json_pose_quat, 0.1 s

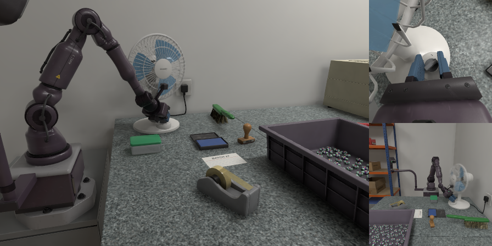R 393 220 64, 46 66 -59, 82 -57 0, 31. Camera 253 -760 361, 22 92 -32, 97 -23 0
{"arm": {"position": [0.393, 0.220, 0.064], "rotation": [0.209, -0.791, -0.411, -0.402], "gripper": 0.031}}

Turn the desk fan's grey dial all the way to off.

{"arm": {"position": [0.393, 0.221, 0.064], "rotation": [0.230, -0.764, -0.475, -0.371], "gripper": 0.026}}
